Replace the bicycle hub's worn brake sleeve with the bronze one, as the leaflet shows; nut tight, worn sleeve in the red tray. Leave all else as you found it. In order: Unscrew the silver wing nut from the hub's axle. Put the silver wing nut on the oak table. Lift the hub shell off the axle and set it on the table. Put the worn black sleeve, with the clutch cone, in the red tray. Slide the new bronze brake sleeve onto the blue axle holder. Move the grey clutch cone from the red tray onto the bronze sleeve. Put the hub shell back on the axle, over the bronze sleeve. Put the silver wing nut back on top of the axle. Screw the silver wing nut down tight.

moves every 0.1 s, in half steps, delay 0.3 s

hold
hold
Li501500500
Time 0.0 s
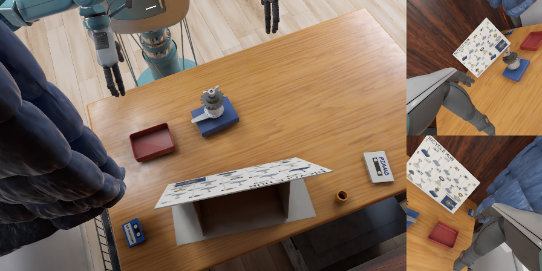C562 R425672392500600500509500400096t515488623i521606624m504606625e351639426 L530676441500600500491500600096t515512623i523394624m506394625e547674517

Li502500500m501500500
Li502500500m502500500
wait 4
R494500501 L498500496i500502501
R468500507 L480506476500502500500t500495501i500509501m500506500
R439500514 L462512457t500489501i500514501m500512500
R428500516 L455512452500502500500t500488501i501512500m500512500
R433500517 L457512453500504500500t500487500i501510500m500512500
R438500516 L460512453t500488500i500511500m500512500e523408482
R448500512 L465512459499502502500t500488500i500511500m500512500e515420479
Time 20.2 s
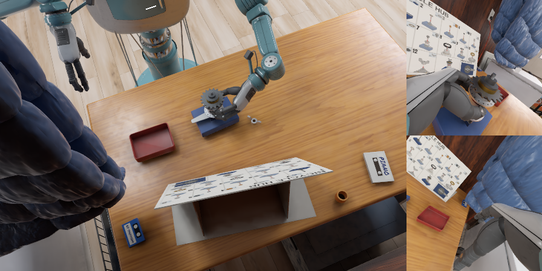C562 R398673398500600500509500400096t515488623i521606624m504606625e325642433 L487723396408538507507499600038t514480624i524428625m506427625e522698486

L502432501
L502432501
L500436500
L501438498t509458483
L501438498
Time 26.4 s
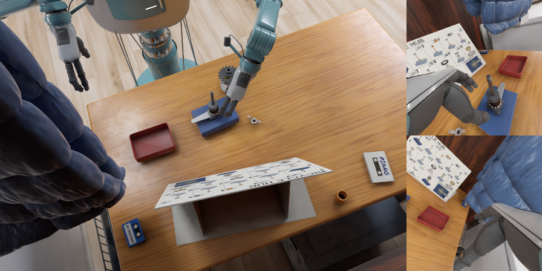C562 R398672398500600500509500400096t515488623i521606624m504606625e325642433 L495717394462592508521500598062t515492624i524415626m506415625e534684483

L467530506498502499500t500496500i500505500m500505500
L472528505t500496500i500505500m500505500
L478520504t499496500i500505500m500505500
L489510502t499496500i500506500m500505500
Lt500496500i500506500m500505500
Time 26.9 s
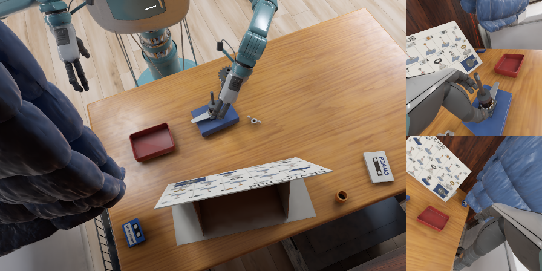C562 R398673398500600500509500400096t515488623i521606624m504606625e325642433 L489723395462592508522500598051t516486624i524420626m506421625e531688484

Lt500496500i500506500m500505500
L500500500t500496500i500506500m500505500
Lt500496500i500507500m500505500
Lt500496500i500507500m500505500
Lt500496500i500501499m500505500
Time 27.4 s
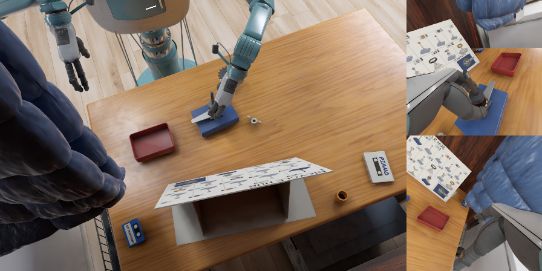C562 R398672398500600500509500400096t515488623i521606624m504606625e325642433 L486726395462592508522500598036t515480624i524429626m506429625e530689484

L499500502t500501500m500503500
Lt500494499i499506499m500502499
Lt501488497i499510498m500505497
Lt501484496i499511497m500507496
L500488500t502484496i498511497m500507497
L500466500
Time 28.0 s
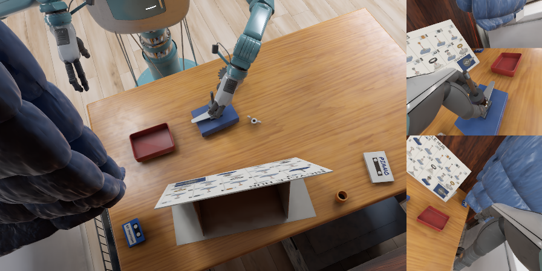C562 R398673398500600500509500400096t515488623i521606624m504606625e325642433 L486726395462592508522500598028t515477624i524434626m506434626e530689484

L500446500
L500434500
L501430498
L501428498501498503500
L502430501
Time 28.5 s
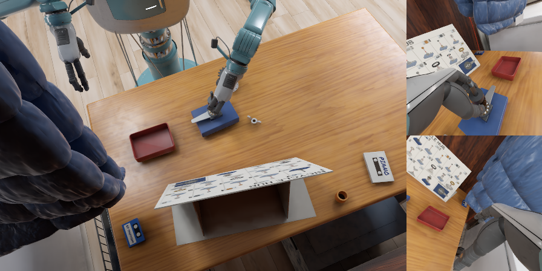C562 R398672398500600500509500400096t515488623i521606624m504606625e325642433 L486718395462592508522500598026t514476624i524435626m506435625e531687483

L502430501
L492436497500502500500
L480448491500504500500
L458478480500508500500
L435516472500512500500
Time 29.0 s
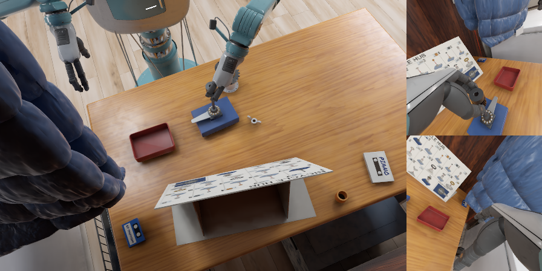C562 R398672398500600500509500400096t515488623i521606624m504606625e325642433 L486700395461592508521500598026t515476624i524435626m506435625e534681480

L416542466500514500500
L411550463500514500500
L411550463500516500500
L411550463500516500500
L411550463497516501500
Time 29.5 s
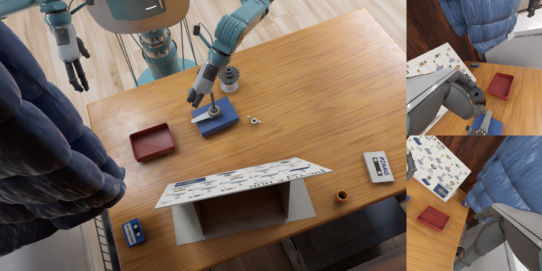C562 R398673398500600500509500400096t515488623i521606624m504606625e325642433 L471701389462592512530500595026t515476624i524435626m506435625e526682469

L411552463497516501500
L411552463500516500500
L411552463500514500500
L424554469497512501500
L449558479497508501500
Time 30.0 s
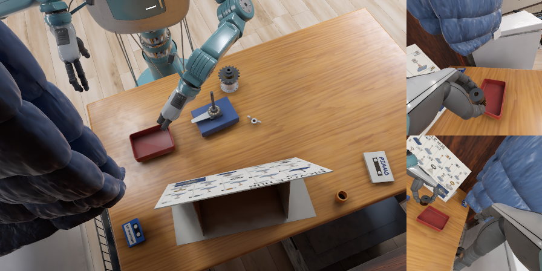C562 R398672398500600500509500400096t515488623i521606624m504606625e325642433 L447715379464592518544500590026t515476624i524435626m506435625e507685457

L474546489498504499500
L491524496
hold
hold
hold
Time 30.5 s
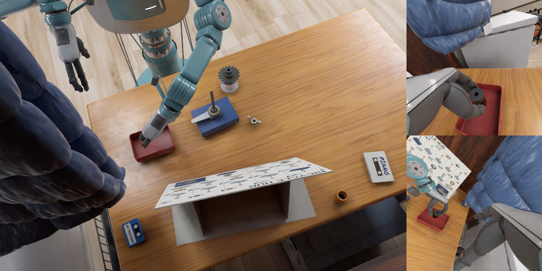C562 R398673398500600500509500400096t515488623i521606624m504606625e325642433 L433728373466592521552500585026t515476624i524435626m506435625e489684450

L496520495
L491542492t504484496
L492550494
L498544499
L502532501
L500520500
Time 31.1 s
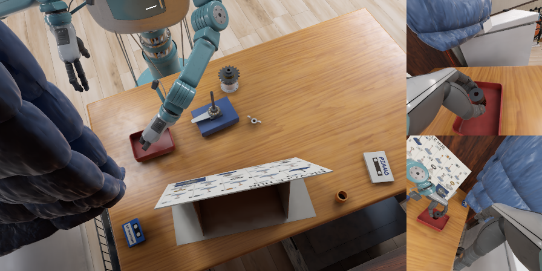C562 R398672398500600500509500400096t515488623i521606624m504606625e325642433 L432733373466592520552500586026t515476624i524435626m506435625e486684450

hold
Lt501484496
hold
hold
Lt501492498i499505498m500503499
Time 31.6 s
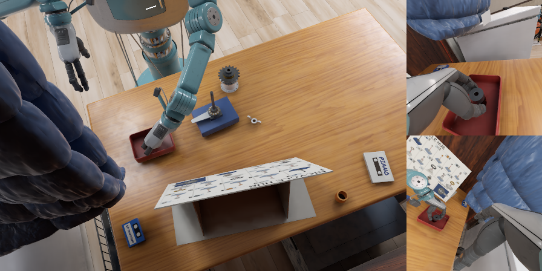C562 R398672398500600500509500400096t515488623i521606624m504606625e325642433 L431740372466592520552500586026t516476624i524435626m506436625e482684450

L500500500500498500500t501500500i500500501m500501500
Lt500501500i500499500m500499500
Lt500501500i500498500m500498500
Lt500501500i500498500m500497500
L501498498t500502500i500497500m500497500
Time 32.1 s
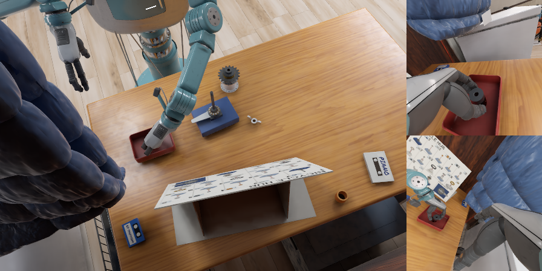C562 R398672398500600500509500400096t515488623i521606624m504606625e325642433 L431740372466592520551500586028t516478624i524434626m506435625e482684450

L500482500t500504500i500496500m500495500
L500464500t500502500m500495500
L502450501500502500500t500499500i500496500m500496500
L500446500i500498499
L500464500t499498500
hold
